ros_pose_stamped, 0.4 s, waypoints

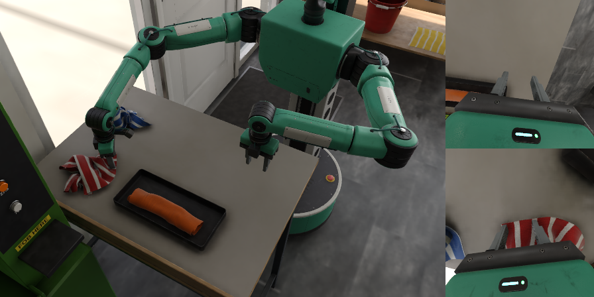R 760 -396 814, 0 0 -100, 71 71 0, 53. L 562 111 960, 0 0 -100, -11 99 0, 50. Base. Camera 1279 500 1941, -54 -39 -75, -59 80 0
right_pose: {position: {x: 0.7599, y: -0.3957, z: 0.8137}, orientation: {x: -0.382, y: -0.924, z: 0.002, w: 0.001}}
right_gripper: {position: 0.0533}
left_pose: {position: {x: 0.5625, y: 0.1113, z: 0.9604}, orientation: {x: 0.054, y: -0.999, z: 0.001, w: 0.001}}
left_gripper: {position: 0.0502}
base: {forward: 0.0000, left: 0.0000, turn_left: 0.000}

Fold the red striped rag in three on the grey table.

right_pose: {position: {x: 0.7607, y: -0.3939, z: 0.8114}, orientation: {x: -0.382, y: -0.924, z: 0.006, w: 0.000}}
right_gripper: {position: 0.0404}
left_pose: {position: {x: 0.5628, y: 0.1110, z: 0.9603}, orientation: {x: 0.054, y: -0.999, z: 0.001, w: 0.001}}
base: {forward: 0.0001, left: 0.0000, turn_left: 0.000}
